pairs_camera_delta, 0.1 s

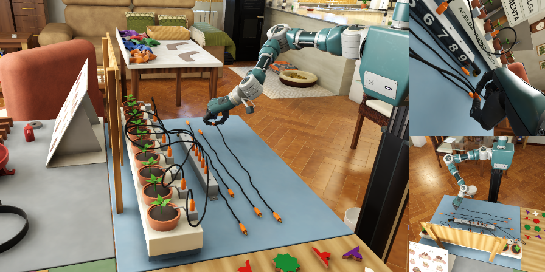R 33 -45 1423, -22 68 69, -97 -7 -25, 0, tips 17 35 106, 20 57 108, 7 43 66, -9 40 59, -21 40 53. Base. Camera 1414, 5 -91 -42

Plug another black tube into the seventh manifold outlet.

position x=-7 y=-11 z=-22 rotation rx=-9.1 ry=+2.6 rz=+2.1 grip=+1 thumb thumb_x=+1 thumb_y=+8 thumb_z=-5 index index_x=+0 index_y=-8 index_z=-5 middle middle_x=+0 middle_y=+0 middle_z=-2 ring ring_x=+0 ring_y=+1 ring_z=-1 little little_x=+0 little_y=+1 little_z=-1 | base forward=+0 left=+0 turn_left=+0.0
